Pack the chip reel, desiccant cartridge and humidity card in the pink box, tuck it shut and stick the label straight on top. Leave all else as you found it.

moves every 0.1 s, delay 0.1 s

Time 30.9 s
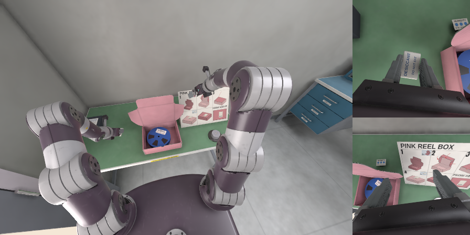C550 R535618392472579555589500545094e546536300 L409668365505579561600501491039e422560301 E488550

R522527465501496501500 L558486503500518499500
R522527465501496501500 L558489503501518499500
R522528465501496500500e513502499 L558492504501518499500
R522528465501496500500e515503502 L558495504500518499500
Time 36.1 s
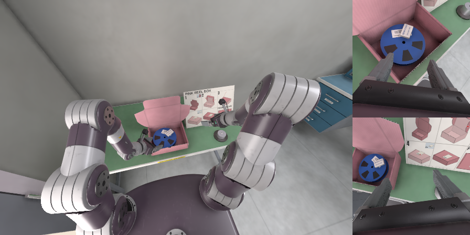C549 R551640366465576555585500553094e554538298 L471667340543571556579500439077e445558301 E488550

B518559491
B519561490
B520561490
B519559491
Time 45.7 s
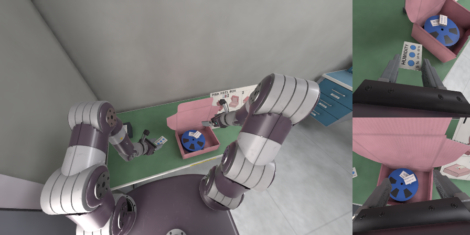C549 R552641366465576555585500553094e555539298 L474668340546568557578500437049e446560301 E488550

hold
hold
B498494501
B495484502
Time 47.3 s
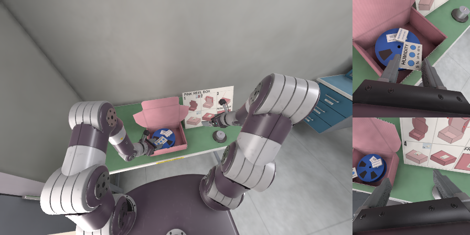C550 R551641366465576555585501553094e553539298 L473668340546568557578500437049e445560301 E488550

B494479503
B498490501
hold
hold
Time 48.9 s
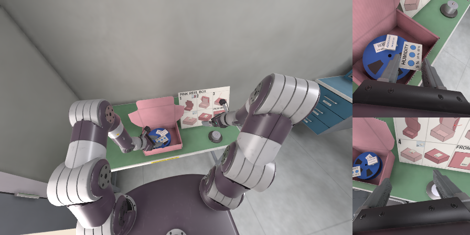C550 R552641366465576555585500553094e555539298 L474670347558569543560500420049e441563307 E488550

R493498504500497500500 L499509515500516501500
R485496511500494500489 L500514514500513501500
R473493521501490501500 L501521511500509501500
R463489530501486501478 L502525509500506500500
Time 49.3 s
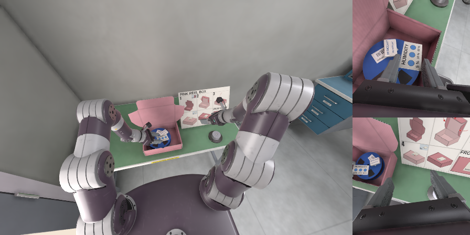C550 R545639371460575552579500561083e554540301 L474677353564571530542500409049e439571315 E488550

R458487533501484501500 L502525506500504500500
R458489533502484501492 L501522503
R458496531502484501500 L500516500
R460504528502485502500 L500509499501500500512
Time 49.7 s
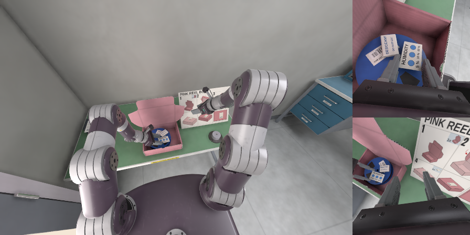C550 R527636386448575541562500578052e549544312 L475687355565571527539500408049e439580319 E488550

R471507519502489502500 L500504499
R485507509501493501500
R494503502 L500499498
hold
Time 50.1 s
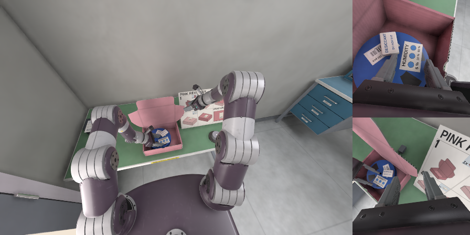C550 R518640391442574535553500585052e547548319 L475688355566570527538500408061e439582319 E488550

hold
hold
hold
hold
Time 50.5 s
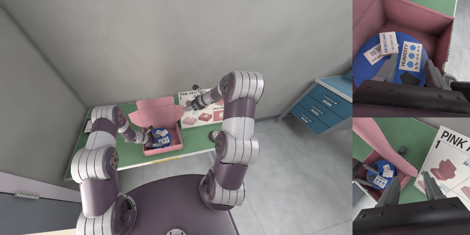C550 R518639391442573536553500585052e547549319 L475688355566570527539500408061e439582319 E488550

R500499499
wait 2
L499493499
L497484499
L495473499
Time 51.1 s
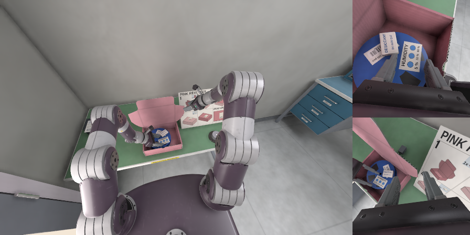C550 R518639391442573536553500585052e547549319 L474686355565570527539500408061e438579318 E488550

L494463500
L494456501500497501500
L494452501499493501500
L493450502499490501500
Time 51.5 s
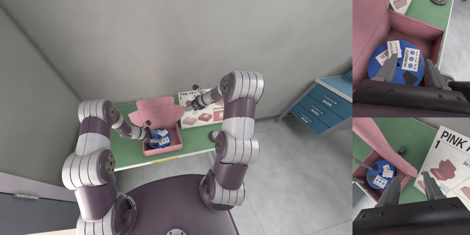C550 R518639391442573536553500585052e547549319 L472670355564571530542501409061e439563309 E488550

R500499499 L492449503499489501482
L491449504498489500500
L490449505498489501469
L490448505499489501500
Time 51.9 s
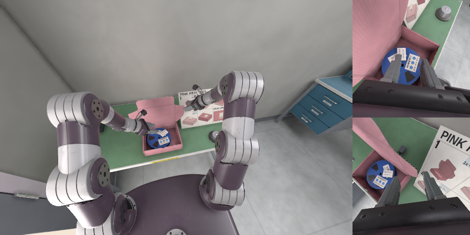C550 R518639392442573536553500585052e547549320 L468648357557573538557499418029e441547295 E488550

L489449505499489501483
L489449506499489501500
L489448508499489501492
L489449510499489501500
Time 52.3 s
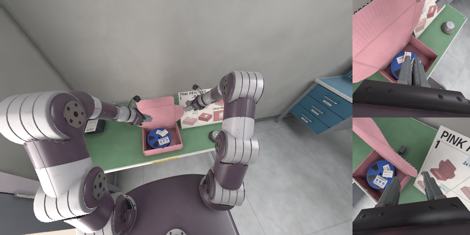C550 R518639392442573536553500585052e547549320 L463626360548574546570499428000e444537280 E488550

L490452513499488501500
L494460521499488501500
L498471526500489501500
L501486521500492501500
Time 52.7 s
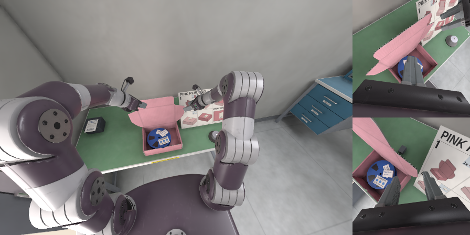C549 R518639392442573536553500585052e547549320 L460607368538576552581500442000e446535276 E488550

L502499511500496500500
L502502504
hold
hold
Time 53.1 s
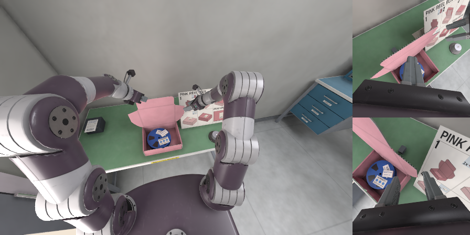C550 R518640392442573536553500585052e547549319 L461606372535577554584500446000e447535277 E488550

hold
R497502501 L500501504
R494506503 L502503512
R490511506 L504506521
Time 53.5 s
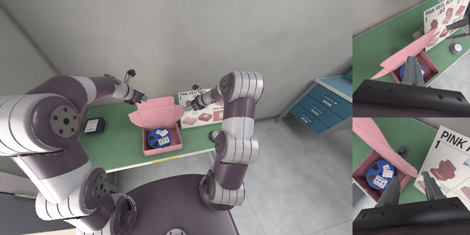C549 R517640392442573536553500585052e546550321 L461607374535576554584500446000e447536281 E488550

R486515508 L506508528
R485517509 L507509531
R485516508501501500497 L507509531
R486514505 L507510528
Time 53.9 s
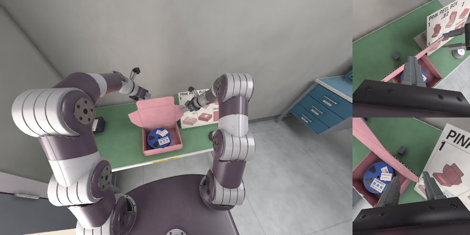C550 R512648396442573536553500585052e543555326 L464611387535577554584500446000e447543292 E488550

R488512501501500500480 L506510523
R493507494 L505511514
R495504486500500500490 L505512505
R497501482500500500490 L504513500
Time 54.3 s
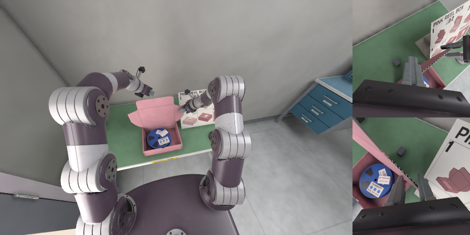C550 R508652396442573537553500585030e542557328 L466615395535577554584500446000e447547299 E488550

R497500481500500500490 L503513498
R498499485500500500490 L502509496
R499499490500500500494 L502506494
R499499494500500500489 L502502492
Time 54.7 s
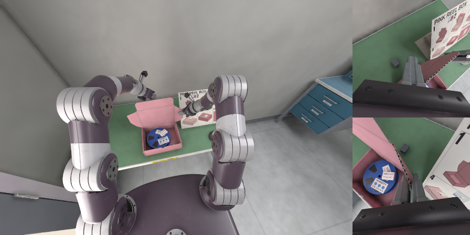C550 R507653389442573536553500585008e541554324 L468621395535576554584500446000e448548300 E488550

L502498488
L503497480
L505498473
L506503469
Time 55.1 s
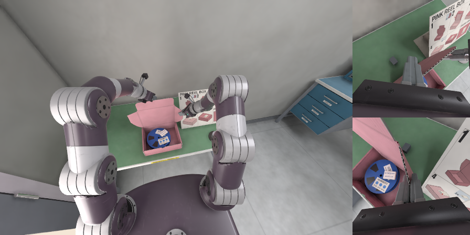C550 R507653388442573536553500585006e542554324 L469621389535576555584500446000e449544294 E488550

L506509470
R500499499 L505516474
L505521478
R500498500498502500500 L504527482
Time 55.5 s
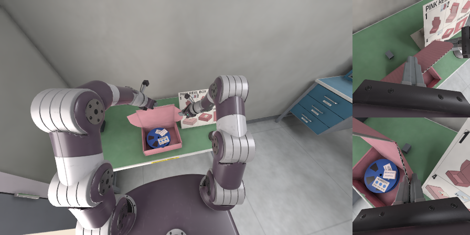C550 R507653388442572537552498585007e542555325 L472625379535576556585500447000e450542290 E488550

L502530487498501501500
L499529494
R500497500 L495525497499502501500
L486509495501504502500
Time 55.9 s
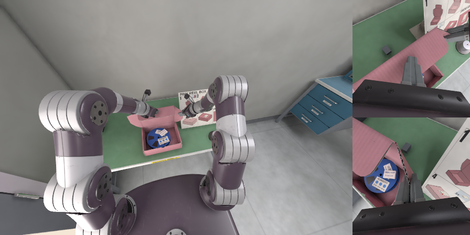C550 R507653388442573536553499585007e541554325 L472636376535576555584501446000e450546293 E488550

L476490491503506504500
L468478488504508506500
L464474488505510507500
L459476491506512508500
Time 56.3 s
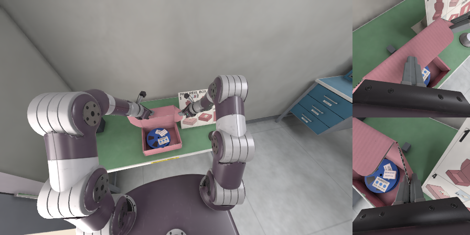C550 R507653388442574536553500585006e541554325 L462631372535575555577510438000e445542286 E488550

L455481493506513509500
L453485496506513510500
L453490498506513510515
L455500504506512510500
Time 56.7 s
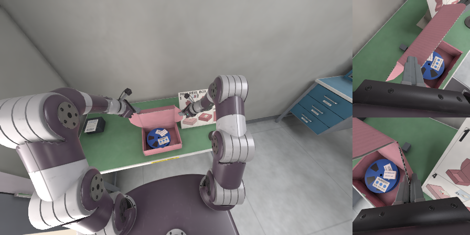C550 R507653388443574536553500585006e542554325 L443624369536575556562526426000e438541283 E488550

L457509511506512510520
L459516516506512509500
L460520518507511508517
L463523519507510508500
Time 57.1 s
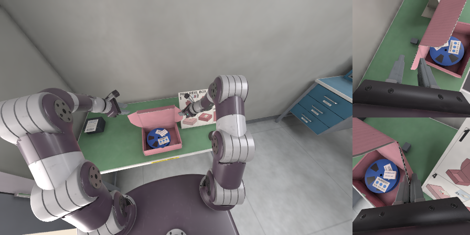C550 R507653388443574536553500585006e542554325 L424628375537574556543540419046e427548292 E488550

L469524520507510508510
L484526524507510508500
L499528526506509508510
L511529525505508507500
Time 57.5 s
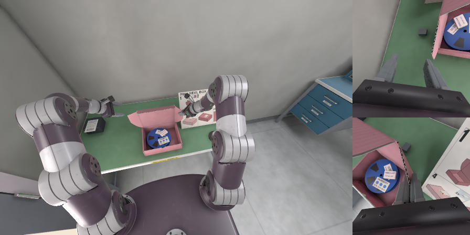C550 R508653388443574536553500585006e542554324 L415640385537573557524551418069e421561303 E488550

Re500501500 L517526520505507506500e503519522
L518519506504505505500
L517512490502503503500
L518505479
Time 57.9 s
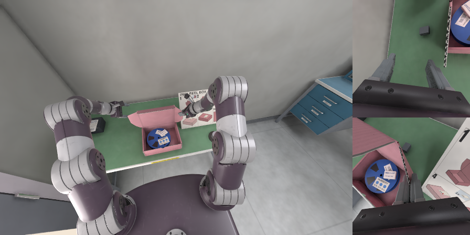C550 R507654388442574536553501585006e542555324 L421651390537573557512557419069e422565307 E488550

L519502475
L516500480
L512500487
L507500492
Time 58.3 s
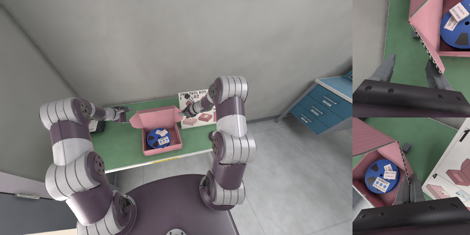C550 R507653388442573536553500585006e542555324 L428652382537573558511558419068e426561304 E488550

hold
hold
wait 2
R501498499
R502497499
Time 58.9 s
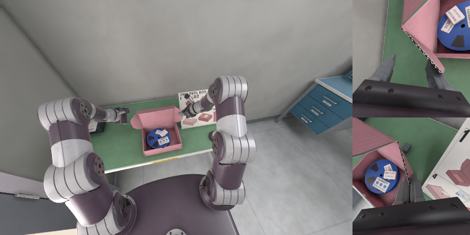C550 R507653388442573536553500585006e542555324 L429652381537573557511558419068e426560303 E488550

hold
hold
hold
R500498499501501500508 L502499498
R499498499501500500511 L503499497
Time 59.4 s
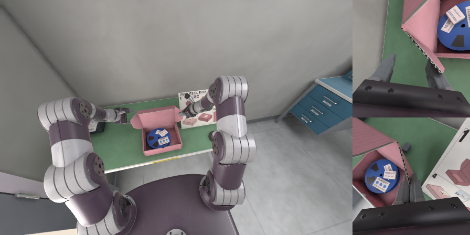C550 R508653388442573536553500585006e542555324 L429652381537573557511558419069e426560303 E488550

R497498499 L505499496500499500500
R495499497500499500517 L508499495
R491500491502499501500 L510499496500499500500
R487501484504498502514 L511499497500499500500
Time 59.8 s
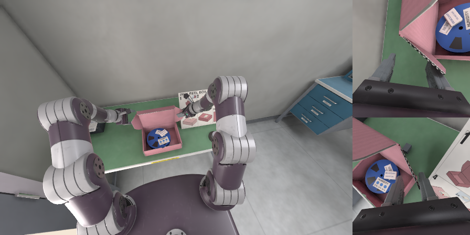C550 R506653388442573536552500585035e541555324 L431652380537573558512558419069e427559302 E488550

R482501480505497502500 L513499498
R480503479506497502503 L515500499500500500496
R483505478507497500500 L515501496501501500500
R488507478507496499500e493501496 L514501489502502501491
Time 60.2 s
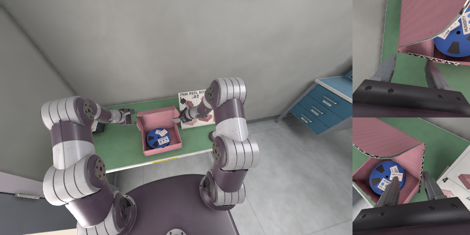C550 R499654379440568542550491586053e538554319 L437653379536574558511558419065e431558302 E488550

R494510476506495498500 L513502481502504502500
R501513474505495498500 L512505476503506504494
R505515475504496498500 L511507473503506505500
R506517477504497498503 L511509472503507505496
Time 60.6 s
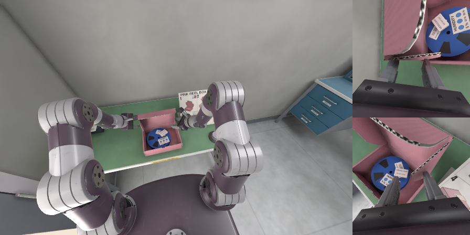C550 R499660370440566544545482588053e538556318 L441655370535573558501562422051e433556298 E488550

R506519478504497498500 L511511473503507505500
R508517479504498498500 L511512475503507505500e502502495
R514508478502499498500 L509510479502506504500e501502497
R521497477499499499500 L507509483501505503500e500503497
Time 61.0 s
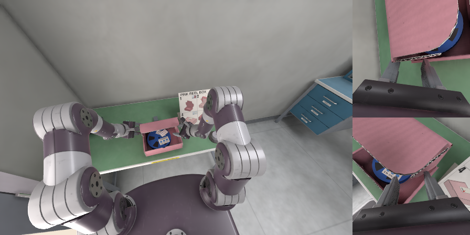C550 R503666360441566547542476587056e539559317 L444659359536573558489565425047e434556294 E488550

R526487478496500499500 L506508486501504502500
R526481483495502499475 L505507487501502502500
R518478500492506500500 L504508487
R509478517488509501463 L504509487500502501500
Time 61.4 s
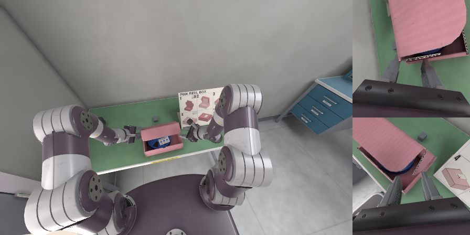C549 R513658356443569544546483587031e545551310 L445663355535573559485566426047e434558293 E488550

R501479527487510501500 L503509489
R494481530488510500495 L503509489500501500500
R483488521492508500500 L502507491
R473496509496505501500 L502503493
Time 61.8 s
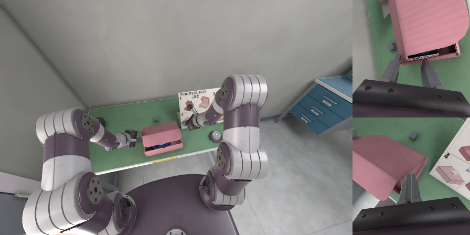C550 R509651367448576538558498582000e541545310 L446666350536573558484566427047e434560292 E488550

R466502500498502501500 L501501496
R463507494
R468511490
R476513487
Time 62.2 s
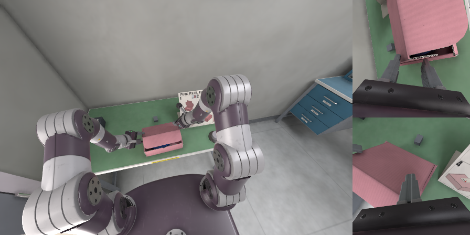C550 R494654366449577538559500581000e533548311 L447667350536573558484566427047e434560293 E488550

R485511487
R493508489
R497504494
hold
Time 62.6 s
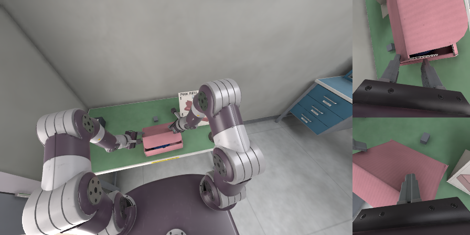C550 R490658362449577538559500581000e529550311 L447667350536573558484566427047e434560293 E488550

L501499499
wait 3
R501500499
R501501499
hold
hold
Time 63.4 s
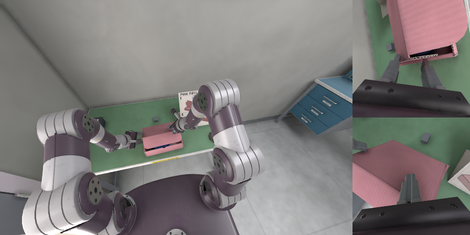C549 R490658362448577538559500581000e529550312 L447667350536573558484566427047e434560293 E488550

R502501499 L498495494
R503501498500499500500 L495489487500499500491
R504502497500498500500 L494483477499497500500
R504502497500498500500 L496481468497496500466
R504502497 L502483462494495501500
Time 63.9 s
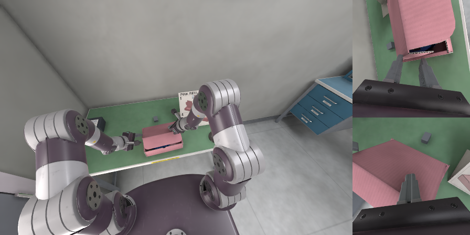C550 R491659361447577537558500582000e530551312 L444662342534574558486565426024e435553284 E488550

L509488461492495501487
R503501498e500500499 L518493468492496500500e514483484
R502502497 L526496479494497500500
R502503497 L534500494496499500500
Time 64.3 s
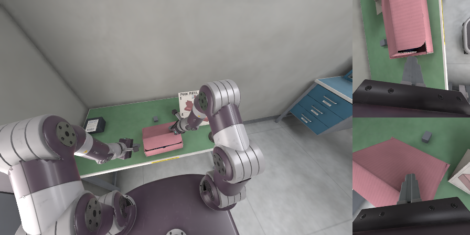C549 R491660361447576537557500582000e530552313 L449657328530580553491557418000e441546275 E488550

L539503504
R501501498 L535507507
R501502497 L528511507
L519515507
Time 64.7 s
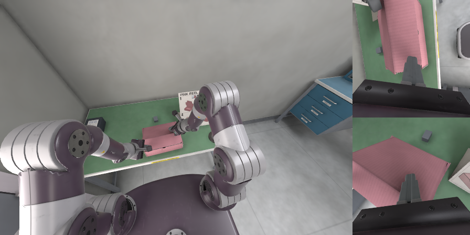C549 R491661361447576537557500582000e530552313 L464660330529581551492555417000e449549276 E488550

R501501498 L512517507
R501501498 L509518507
R501502497 L508518508
R501503497 L505518509
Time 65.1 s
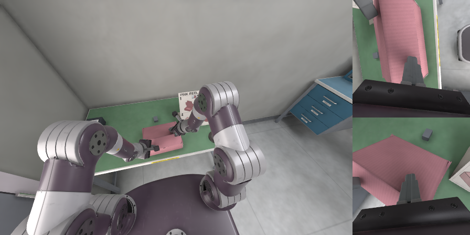C549 R492662360447577537557500582000e530553313 L469668334529581551492555417000e451557283 E488550

R501506496500499500500 L502518509
R502511494 L501517506
R502514492 L501515502
R502516492 L500509495
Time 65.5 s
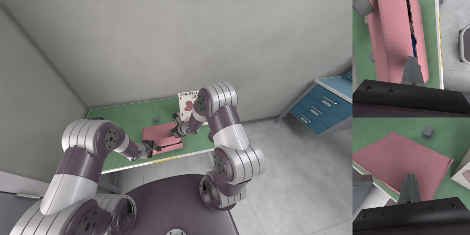C549 R492666358447577536557500582000e530556315 L470675336529581551492555417000e452563288 E488550

R502517492 L499503490
R502517492 L498496485
R502516493 L497494481
R501516494 L497494484
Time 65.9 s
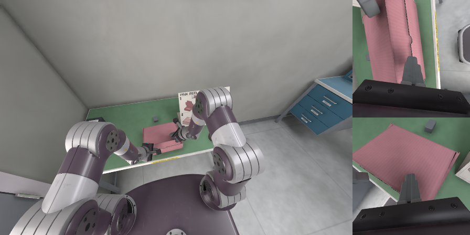C550 R493673355447576537557500582000e529562317 L469676331529581551491555417000e451562284 E488550

R501517495 L498496489
R501519495
R501518497
R501514497
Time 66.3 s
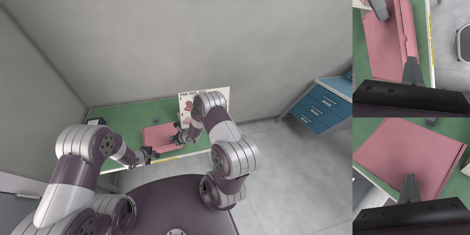C549 R493681353447576537557500582000e528568321 L468675328529581551492555417000e451561283 E488550

R501509498
R500504498
hold
hold
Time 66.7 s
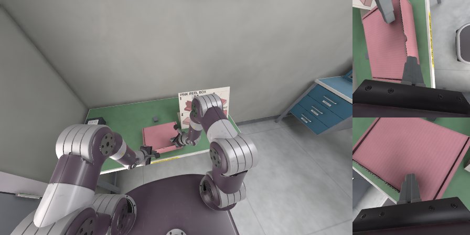C549 R493684353447576537557500582000e527570322 L468675328529581551491555417000e451561283 E488550

hold
hold
R501497498 L493499503500499500500e496499505
R502490497499500500518 L484498508501498501500
R503476497500500500500 L471496514502497502500
